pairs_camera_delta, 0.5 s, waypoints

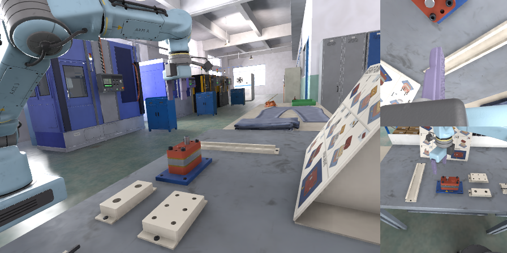R -22 -93 603, 8 98 18, -57 -10 82, 72. Camera 237, -8 -98 -18

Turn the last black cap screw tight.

done
